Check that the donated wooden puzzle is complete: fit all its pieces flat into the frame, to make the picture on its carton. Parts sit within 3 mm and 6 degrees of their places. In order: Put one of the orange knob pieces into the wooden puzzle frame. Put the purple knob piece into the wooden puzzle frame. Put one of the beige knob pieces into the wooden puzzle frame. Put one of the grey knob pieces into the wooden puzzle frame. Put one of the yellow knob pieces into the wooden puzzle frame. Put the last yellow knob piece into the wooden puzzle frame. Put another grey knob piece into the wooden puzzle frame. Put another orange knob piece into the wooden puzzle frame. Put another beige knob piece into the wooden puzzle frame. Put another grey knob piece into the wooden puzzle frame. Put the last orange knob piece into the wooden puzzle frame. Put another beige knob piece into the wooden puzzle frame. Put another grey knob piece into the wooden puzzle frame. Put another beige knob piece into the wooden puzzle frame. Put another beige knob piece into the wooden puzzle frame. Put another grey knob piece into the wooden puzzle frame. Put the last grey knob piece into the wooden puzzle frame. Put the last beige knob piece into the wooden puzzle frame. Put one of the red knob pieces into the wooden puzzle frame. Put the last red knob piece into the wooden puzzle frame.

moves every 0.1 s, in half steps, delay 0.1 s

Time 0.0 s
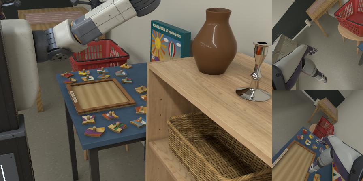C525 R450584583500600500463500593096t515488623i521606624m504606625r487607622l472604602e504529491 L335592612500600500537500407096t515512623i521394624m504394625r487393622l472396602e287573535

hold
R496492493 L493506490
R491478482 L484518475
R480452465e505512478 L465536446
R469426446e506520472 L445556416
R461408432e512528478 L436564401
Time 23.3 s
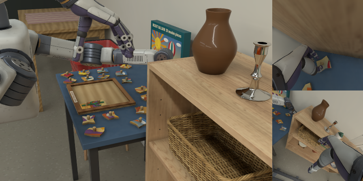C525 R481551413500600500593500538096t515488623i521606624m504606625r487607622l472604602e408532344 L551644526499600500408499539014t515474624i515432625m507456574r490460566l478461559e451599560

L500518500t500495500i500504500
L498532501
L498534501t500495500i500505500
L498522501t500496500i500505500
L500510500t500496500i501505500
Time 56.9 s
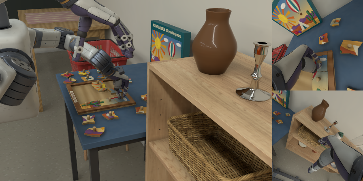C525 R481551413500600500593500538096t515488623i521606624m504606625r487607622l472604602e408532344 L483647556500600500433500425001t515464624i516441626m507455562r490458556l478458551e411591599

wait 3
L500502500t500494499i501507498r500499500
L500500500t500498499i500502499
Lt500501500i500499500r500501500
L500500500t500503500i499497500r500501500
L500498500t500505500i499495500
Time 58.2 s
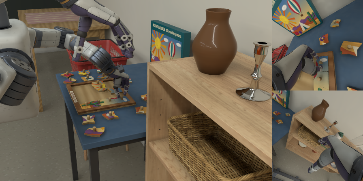C525 R481551413500600500593500538096t515488623i521606624m504606625r487607622l472604602e408532344 L484644556500600500433500426014t515473624i515432626m507457569r490460562l478460555e411590600

L558462443500552500500i500501500m499499503r500500502l500500502e539478487
L581476423500572500500m500501503r500500502e551482479
L588504416500580500500m500500502e551490476
L583526422499574498500m500500502l501500501
L562536441499556498500
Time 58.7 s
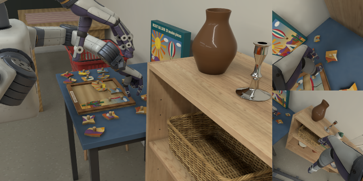C525 R481551413500600500593500538096t515488623i521606624m504606625r487607622l472604602e408532344 L499639541499600500406499465014t515474624i515433626m506457573r490460566l478460558e420586596

L540534459499538498500
L520522480499520498500l500501501
hold
hold
hold
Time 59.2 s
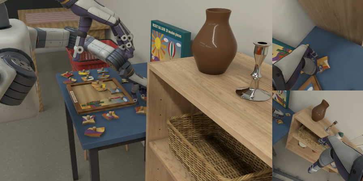C525 R481551413500600500593500538096t515488623i521606624m504606625r487607622l472604602e408532344 L507644534500600500401500488014t515474624i515433626m506457574r490460566l479461559e425588593

hold
L500516500t500495500i500506500
L500532500
L500534500i500506500
L500522500t500496500i501506500
Lt500496500i501506500
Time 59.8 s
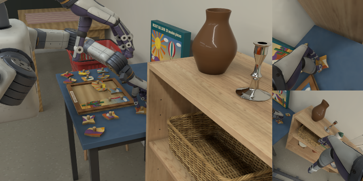C525 R481551413500600500593500538096t515488623i521606624m504606625r487607622l472604602e408532344 L507648534500600500401500488007t515469624i515438626m506457574r490460566l479461560e425591592

Lt500496500i501506500
L500500500t500499500i500503499
Lt500495498i501507497m500500499r500500499l500500499
Lt501491497i502509496m500500497r500500497l501500497
L500498500i501508497
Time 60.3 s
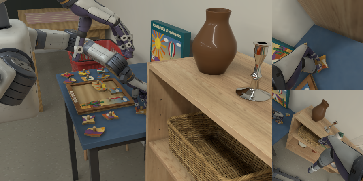C525 R481551413500600500593500538096t515488623i521606624m504606625r487607622l472604602e408532344 L507649534500600500401500488002t515467625i516443626m506456574r490460566l479461559e425591592

L500488500i501508497m500500497r500500497l501499497
L498474501500502500500m500500497r500500497
L486458504500514500500m500500497r500500497l500500498
L471450510500534500500m500500497r500500497l500500498
L447450518500562500500e434452545
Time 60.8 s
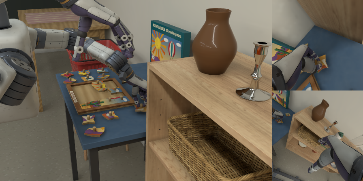C525 R481551413500600500593500538096t515488623i521606624m504606625r487607622l472604602e408532344 L506646534500600500400500491002t515467624i516444625m506456569r490460561l479460555e424589593

L427456524500586500500m500500497r500499497l500499498e412440552
L417470526498594501500e409442547
L418486525498592501500m500500497l500499498
L424496523498588501500i501508498m500500497r499499499
L427500524498588501500
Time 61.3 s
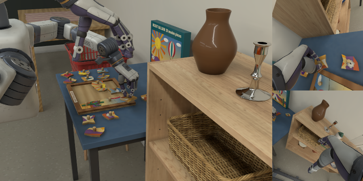C525 R480551413500600500593500538096t515488623i521606624m504606625r487607622l472604602e408532344 L490637539500600501414500550002t515467624i516444625m506456565r490459557l479459552e406578603

L425500525498590501500
L419502526498594501500m500499499r500499499l500499499
L410500527498604501500
L407502530499608503500e491504501
L404500529499610503500
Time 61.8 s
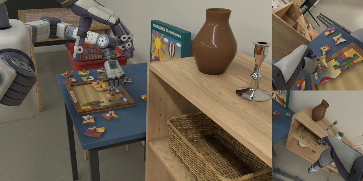C525 R481551413500600500593500538096t515488623i521606624m504606625r487607622l472604602e408532344 L472637545501600501471500596002t515466624i516443626m507455563r490458556l478458551e396579606

L405500531499610503500
L404502529499612503500
L410508527501604504500e511498498
L418514525502596503500e509492499
L438524522502574503500e509490499
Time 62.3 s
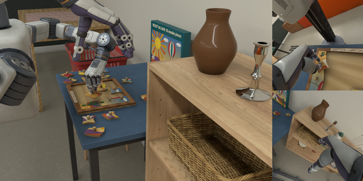C525 R481551413500600500593500538096t515488623i521606624m504606625r487607622l472604602e408532344 L450637552501600500555500583002t515466624i516444626m507455562r490458556l478458550e395580606

L459532515501550502500e506502498
L478532507499526503500
L489526502
L498514501501502502500
hold
